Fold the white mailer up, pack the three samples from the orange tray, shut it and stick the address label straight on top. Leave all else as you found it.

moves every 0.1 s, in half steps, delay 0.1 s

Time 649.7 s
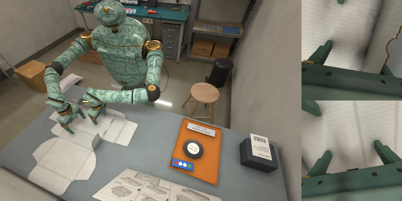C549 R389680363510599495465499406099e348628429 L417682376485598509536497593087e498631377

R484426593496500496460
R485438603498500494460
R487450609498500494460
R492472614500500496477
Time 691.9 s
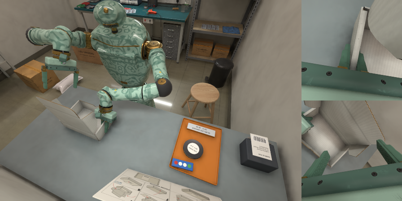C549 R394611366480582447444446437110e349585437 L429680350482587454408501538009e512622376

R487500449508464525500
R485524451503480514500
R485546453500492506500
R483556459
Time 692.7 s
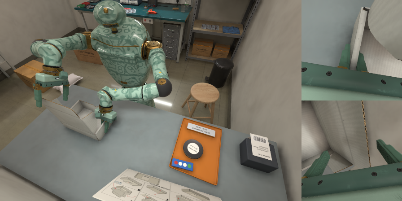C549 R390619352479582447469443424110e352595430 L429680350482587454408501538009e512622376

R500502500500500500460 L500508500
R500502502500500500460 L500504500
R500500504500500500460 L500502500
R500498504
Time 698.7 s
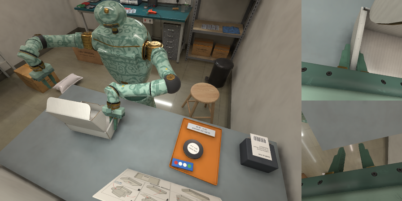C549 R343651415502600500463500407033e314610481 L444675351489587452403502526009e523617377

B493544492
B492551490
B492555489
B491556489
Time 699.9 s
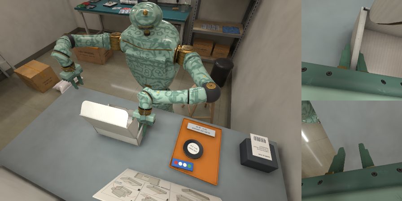C549 R386651411501600500457500410033e362610479 L483675341486587453405502532009e563617362

B499502500
L504498500 B499503500
B499504500
B500505499
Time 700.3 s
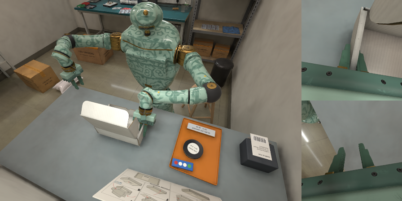C549 R387651411501600499457500410033e362610479 L484675341486587452405502532009e564617362

B499506498
B499506498
B499507499
B499508499
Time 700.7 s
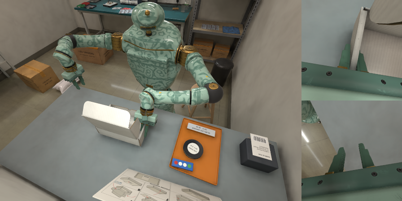C549 R389651411501600499456500410033e365611479 L486675340486587453405502532009e566617361

B498509498
B498510498
B498510498
B499510498
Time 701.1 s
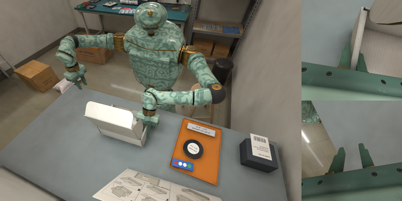C549 R393651411501600499456500410033e369610479 L489675339485587453405502533009e570617360

B499510498
B498511498
B498511498
B498511498
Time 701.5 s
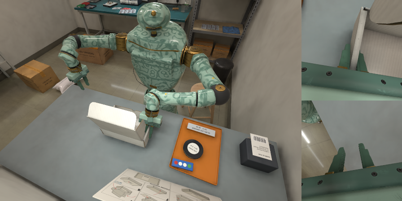C549 R397651410501600500455500411033e374610479 L493675338485587453406502533009e573617358

B498511498
B498511498
B498511498
B498510498
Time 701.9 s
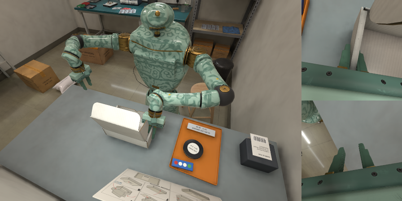C549 R401651410501600500455500411033e378610478 L496675337485587453406502534009e577617356

B499510498
B499509498
B499509499
B498509499
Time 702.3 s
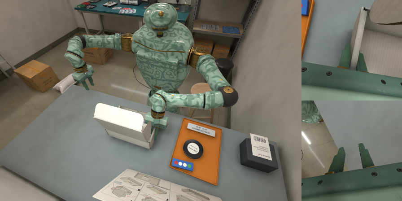C549 R405651409501600500454500411033e382610478 L499675336485587453406502534009e580617355

B498508498
B499507498
B499506499
B499505499
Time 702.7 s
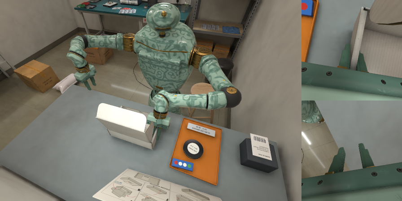C549 R407651409501600499454500411033e384610478 L502675335484587453406502535009e582617354

B499505499
B500504499
B500503500
hold
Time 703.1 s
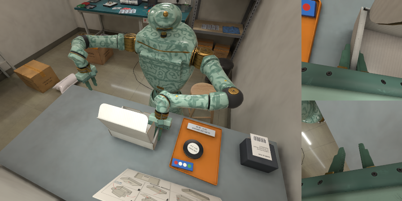C549 R409651408501600499454500411033e386610477 L503675335484587453406502535009e584617353

hold
hold
hold
hold
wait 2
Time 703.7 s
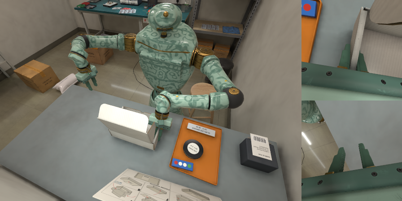C549 R409651408501600500454500411033e387610477 L503675335484587453406502535009e584617353

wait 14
L500504502
L500508502
L500510500
L502510500
L502510502
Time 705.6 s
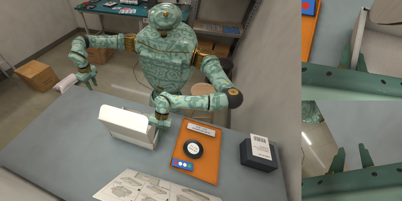C549 R409651408501600500454500411033e387610477 L503677335484587453406502535009e584618353

L500510502
L500510502
L500510500
L502510500
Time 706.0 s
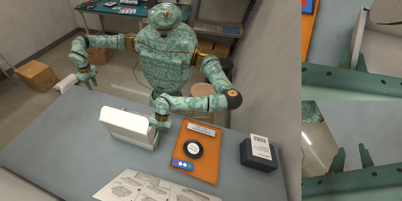C549 R409651408501600499454500411033e387610477 L503680335484587453406501535009e584619353

L502508500
L500498500
hold
hold
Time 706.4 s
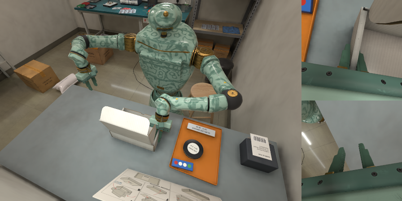C549 R409651408501600500454500411033e387611477 L503680335484587453406501535009e584620353

hold
hold
hold
L504494502500500498535
L508480506
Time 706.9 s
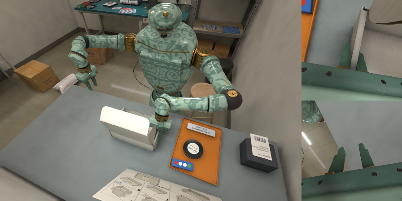C549 R409651408501600499454500411033e387610477 L503680335484587453406501535014e584619353

L513440526500500500500
L518400545504500502500
L522386547508500506500
L527398537512502506522
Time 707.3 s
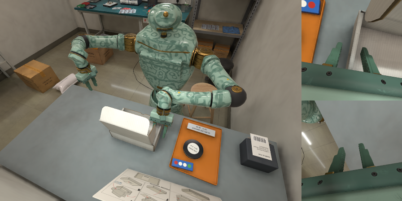C549 R409651408501600500454500411033e387610477 L506669339483587454406501535044e587613354

L551432524512510496500
L577464517509520484500
L591482517509526478500
L589486515509528478540
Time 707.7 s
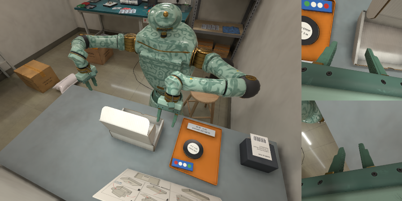C549 R409651408501600500454500411033e387611477 L518653345484591463410502544066e602604359

L562492504507540480540
L530500491505552484514
L515506483506560486500
L511506484504560486500
